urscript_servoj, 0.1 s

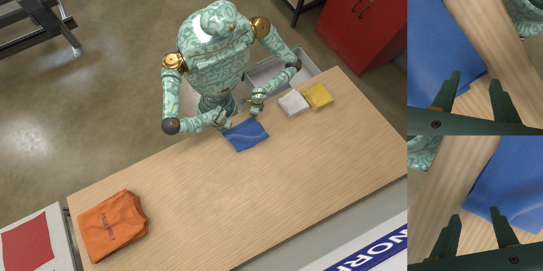R joints 92 30 -125 123 76 -68 -13, 344 -107 863, 11 10 -99, 70 70 15, 42. L joints 45 35 -73 123 80 -111 -21, 338 102 862, 10 -10 -99, -70 70 -14, 43. Torso joints 368. Base. Camera 828 -343 2189, -36 8 -93, 43 90 -9
servoj([1.6074, 0.5248, -2.1732, 2.1387, 1.3238, -1.1810, -0.2252]) # right
rq_move(158) # right
servoj([0.7919, 0.6171, -1.2711, 2.1443, 1.3998, -1.9433, -0.3621]) # left
rq_move(156) # left
set_torso([0.368])
set_base([0.000, 0.000, 0.0000])

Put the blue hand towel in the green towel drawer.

servoj([1.5557, 0.5204, -2.1840, 2.1044, 1.2675, -1.1642, -0.2261]) # right
servoj([0.7527, 0.6126, -1.2817, 2.1121, 1.3316, -1.8962, -0.4025]) # left
